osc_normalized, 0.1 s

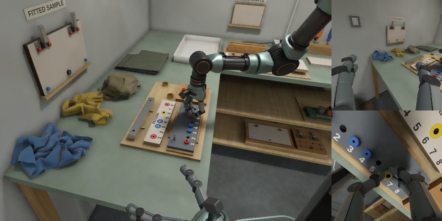R 409 -369 53, 0 0 -100, 49 -87 0, 8, tips 0 -12 145, 12 12 146, -12 14 146. L 593 103 229, 63 -77 -7, -77 -63 -5, 126, tips 0 75 145, 12 -74 147, -12 -74 147. Base. Camera 627 369 635, -10 -79 -60, -99 11 3

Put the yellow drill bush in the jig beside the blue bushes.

[0.002, 0.002, -0.009, 0.000, 0.000, 0.000, 1.00, 0.000, 0.000, 0.000, 0.000, 0.000, 0.000, 0.000, 0.000, 0.000, 0.000, 0.000, 0.000, 0.000, 0.000, 0.000, -1.00, 0.000, 0.000, 0.000, 0.000, 0.000, 0.000, 0.000, 0.000, 0.000, 0.000, 0.000, 0.000]
